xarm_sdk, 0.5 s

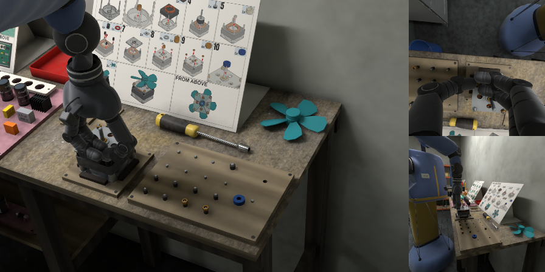R 618 -50 66, -1 0 -100, -85 52 1, 0, tips 0 -12 159, 15 5 157, -15 13 161. Camera 787 -917 766, 2 79 -62, 99 -9 -7
arm.set_servo_cartesian([617.6, -49.6, 66.0, 179.7, -0.4, -121.5])
arm.set_gripper_position(0)
arm.move_thumb(0.0, -11.8, 158.8)
arm.move_index(15.2, 4.5, 157.1)
arm.move_middle(-15.2, 12.9, 161.4)

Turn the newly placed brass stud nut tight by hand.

arm.set_servo_cartesian([617.9, -48.5, 65.9, 180.0, -0.6, -128.4])
arm.move_thumb(0.0, -5.7, 155.8)
arm.move_index(15.2, 5.1, 157.3)
arm.move_middle(-15.2, 4.2, 156.9)
